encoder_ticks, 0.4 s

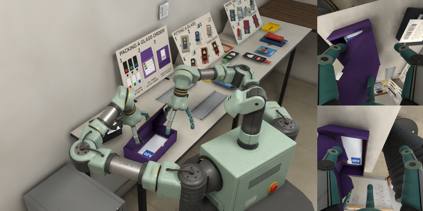R joints 95 24 -82 101 -108 105 45, 448 -16 136, -11 24 -97, -99 -3 11, 142, tips 0 -80 147, 71 41 147, -71 41 146. L joints 93 44 -76 109 -119 103 70, 509 153 149, 19 -27 -94, 81 59 -1, 124, tips 0 70 146, 60 -36 147, -62 -33 146. Torso joints 257. Base. Camera -509 704 1134, 67 -44 -60, -55 -83 0
3131,2316,1120,3198,823,3246,2557,142,0,-80,147,71,41,147,-71,41,146,3104,2548,1182,3286,696,3219,2839,124,0,70,146,60,-36,147,-62,-33,146,257,0,0,2048

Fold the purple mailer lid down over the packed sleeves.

3127,2328,1112,3205,830,3242,2502,142,0,-82,147,71,41,147,-71,41,146,3088,2552,1186,3302,696,3200,2834,122,0,70,146,57,-34,147,-60,-37,146,257,0,0,2048
